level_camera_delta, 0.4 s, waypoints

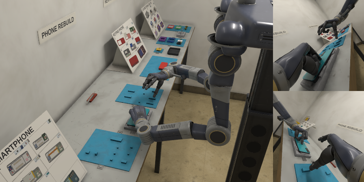R 93 757 1328, -51 68 -52, -48 -73 -49, 96, tips 15 -12 123, 24 104 125, 7 106 125, -10 40 66, -21 39 59. L 31 816 1177, -14 69 71, 13 72 -68, 0, tips 21 -45 80, 17 -50 125, 6 -43 74, -10 -40 66, -22 -39 60. Base. Camera 849, 1 49 87, 100 -2 0

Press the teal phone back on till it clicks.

R500500500500500500500t500500500i500502500m500500500r500500499l500500499 L501515500499500500500t499501501i500503499m500500500r500500501l500500500 B500500500
